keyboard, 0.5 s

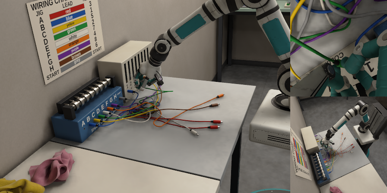R -65 604 1357, -45 86 24, -77 -50 40, 19, tips 0 28 100, 26 -8 108, 11 4 140, -11 6 141, -26 -9 108. Camera 666, -3 43 90, 100 8 0

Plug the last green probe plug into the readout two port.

> a9 f9 w5 i1 j2 x15
